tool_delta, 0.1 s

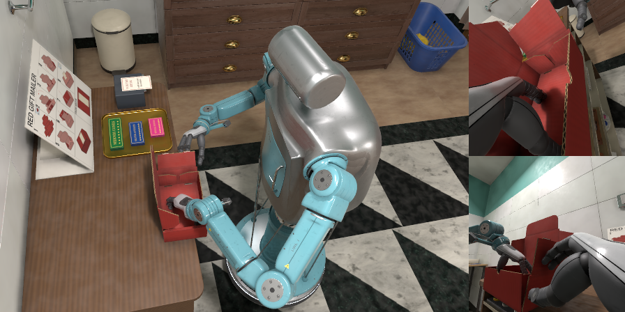R -43 1164 891, 6 38 -92, -66 -68 -32, 47, tips 15 16 124, 22 77 125, 4 78 125. L -59 1219 698, -2 100 2, 73 3 -68, 96, tips 15 10 123, 22 -106 124, 4 -106 125. Base. Camera 1234, 7 78 62, 100 -8 0

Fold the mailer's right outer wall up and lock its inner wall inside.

R500509500510499485501t500500500i500501500m500500500 L501503511498501500500t501496501i500500500m501499501 B500500500
